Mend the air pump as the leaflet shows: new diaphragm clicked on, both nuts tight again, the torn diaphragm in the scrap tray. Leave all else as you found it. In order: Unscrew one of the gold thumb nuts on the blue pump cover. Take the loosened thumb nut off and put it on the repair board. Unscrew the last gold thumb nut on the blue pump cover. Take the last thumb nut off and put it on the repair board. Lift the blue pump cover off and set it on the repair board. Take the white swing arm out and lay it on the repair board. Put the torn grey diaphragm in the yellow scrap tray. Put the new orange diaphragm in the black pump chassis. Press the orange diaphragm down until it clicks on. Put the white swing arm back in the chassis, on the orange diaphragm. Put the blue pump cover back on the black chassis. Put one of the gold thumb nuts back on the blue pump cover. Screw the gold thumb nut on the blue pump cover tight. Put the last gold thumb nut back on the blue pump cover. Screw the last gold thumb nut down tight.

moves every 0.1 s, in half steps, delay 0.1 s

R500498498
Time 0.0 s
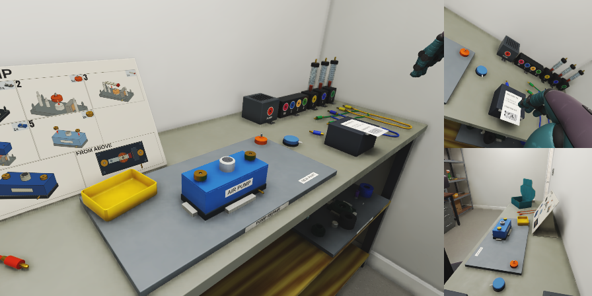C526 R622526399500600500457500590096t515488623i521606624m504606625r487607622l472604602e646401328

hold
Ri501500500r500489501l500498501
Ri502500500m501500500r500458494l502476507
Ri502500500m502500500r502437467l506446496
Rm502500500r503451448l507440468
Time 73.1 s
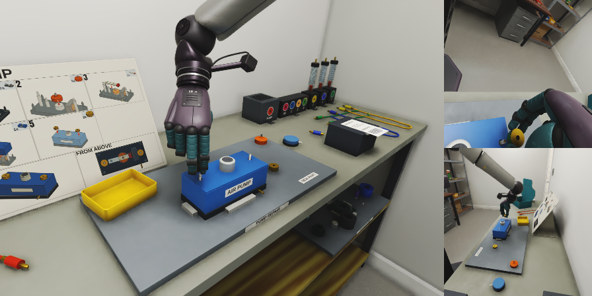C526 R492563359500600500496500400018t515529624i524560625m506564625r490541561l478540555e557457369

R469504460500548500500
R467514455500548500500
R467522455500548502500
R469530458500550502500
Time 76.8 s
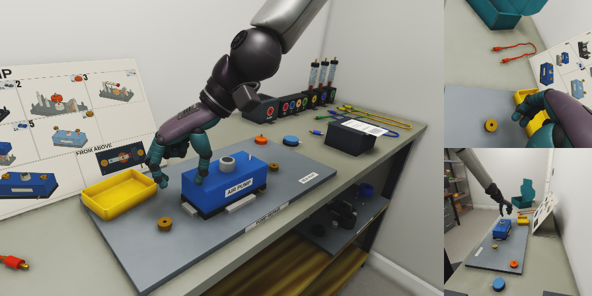C526 R487564352500600500400500497044t515518624i524576625m506576625r491541566l479539559e568442370

R549478546500548500500e541480511
R549482546500548500500e537484509
R549488546500548500500
R548492548500548500500
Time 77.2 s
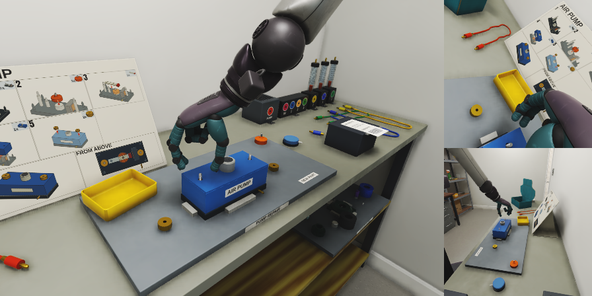C526 R495561360500600500403500524044t515518624i524576625m506576625r491541566l479539559e574439372

R549494546502548500500
R545496544502548500500
R541500537500548500500
R534502533500550500500
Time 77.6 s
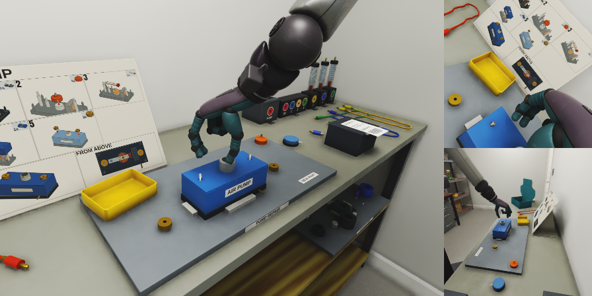C526 R502561367500600500413500548044t515518624i524576625m506576625r491541566l479539559e578438373

R528504526500548500500e498510504
R521506518500544500500e492512503
R513506511500538500500e488512501
R508504505500526500500e488510499
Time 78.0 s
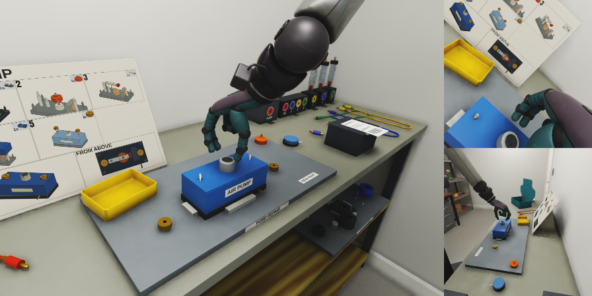C526 R506561371499600500426500567044t515518624i524576625m506576625r491541566l479539559e578439374

Re492506499
hold
hold
hold
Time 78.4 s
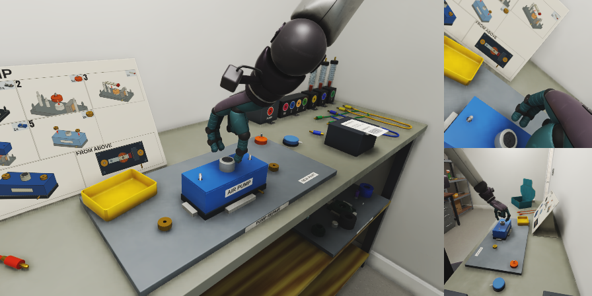C526 R506562372499600500434500575044t515518624i524576625m506576625r491541566l479539559e577440374

R504506500
R504514500
R504526500
R502530500
R502528498
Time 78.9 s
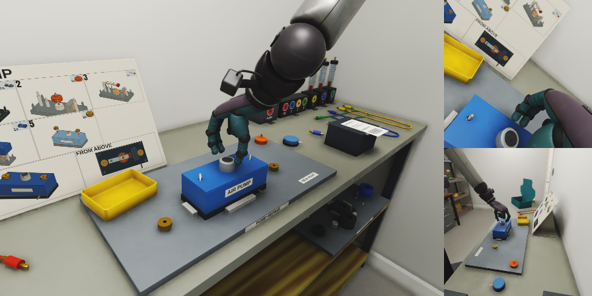C526 R507564372500600500434500575044t515518624i524576625m506576625r491541566l479539559e577442375

R502520498500502500500t500505501i500496501m500495500
R502512498
Ri500496500m500495500
R502502500t500505500i500494500m500495500
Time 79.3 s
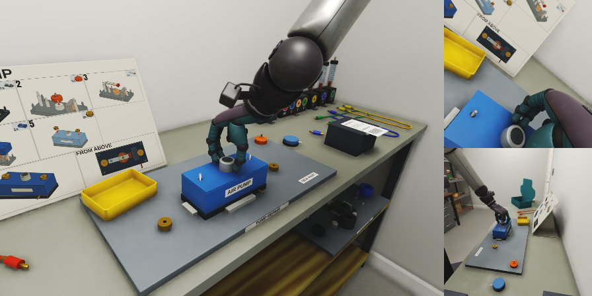C526 R507568372500600500435500576037t515521625i524573626m506572625r491541566l479539559e576446375

R502500500t500505500i500494500m500495500
Rt500505500i500495500m500495500
Rt500500499i500494500m501500500
Rt500505499i500498499m500498499
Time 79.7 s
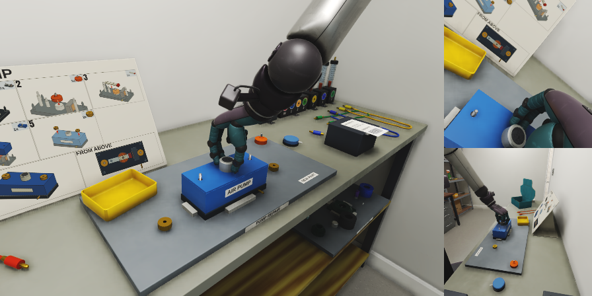C526 R507569372500600500435500576028t515524625i524566626m506568626r491541566l479539559e575446375

Rt501513497i499495498m500495498r500500498l500500499
Rt502520495i498493498m499492497r499500497l500500497
Rt501516496m500493498l501500497
Ri499493498r500500497
R502490498r500500497l501501498
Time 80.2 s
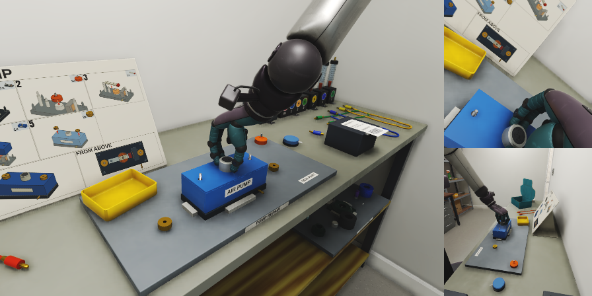C526 R507569372500600500435500576026t515526624i524566626m506567625r490540563l479539557e575446375

R504480498l500500498
R502458498r500500497l500500498
R502436498l500500498e513444483
R502416500t501515496i499492498m500492497r500501497l500501498e518426475
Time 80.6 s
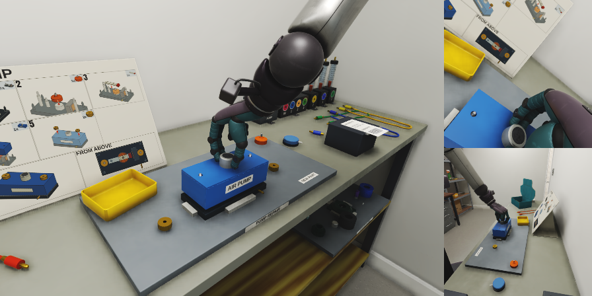C526 R507564372500600500435500576026t515526624i524566625m506567625r490540559l479540554e576442374

R502410502t502517495m499491497l500501498e520420471
R499420518t502519494i498491497m499490496r500501498l500501498e518430471
R491442539t502520494i498490497r500501498
R483470571l500501499
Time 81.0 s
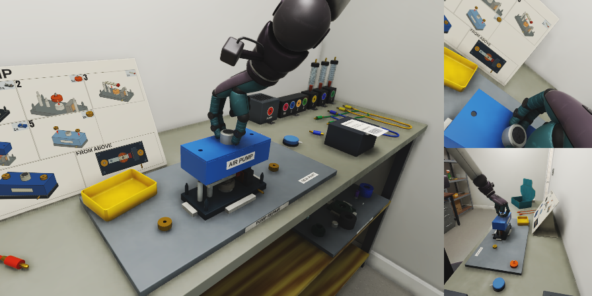C526 R506552373500600500435500576025t515527624i524566625m506567625r490541557l478541552e579432371

R475496596r499501499
R472524608e485534513
R472550606e478558522
R477574593e476582530
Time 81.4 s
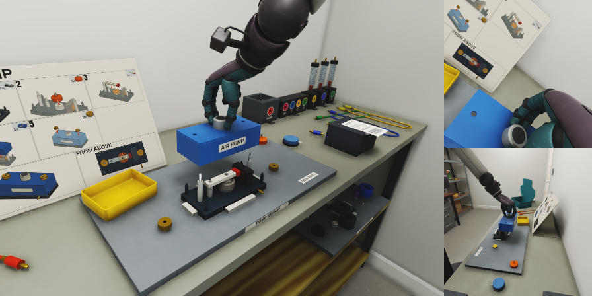C526 R501554390500600499435500576025t515527624i524566625m506567625r490542556l478542551e577433371

R480588575e476594530
R488590549502500500500e480592527
R494580530e486582521
R501556512
